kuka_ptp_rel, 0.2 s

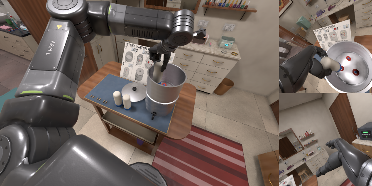R joints 12 50 70 139 -98 91 -104, 282 -369 1372, 75 60 -30, 67 -67 32, 96, tips 15 -12 123, 21 106 124, 4 106 125, -13 107 122, -28 104 102. L joints 116 31 -106 100 78 -100 111, 497 202 1168, -1 0 -100, -68 -73 1, 42, tips 15 -18 124, 24 -75 125, 6 -75 125, -11 -43 56, -22 -42 51. Torso joints 380. Base. Head 30 48. Camera 60 71 1472, 58 32 -75, 50 -87 2

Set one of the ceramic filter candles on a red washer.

R: PTP_REL {A1 -0.07, A2 -0.27, A3 0.07, A4 0.03, A5 -0.02, A6 0.02, A7 -0.22}
L: PTP_REL {A1 -2.49, A2 -0.14, A3 -3.03, A4 1.52, A5 -2.40, A6 3.10, A7 3.20}
L: GRIP(26.9)
SET_torso({t1 1.0})
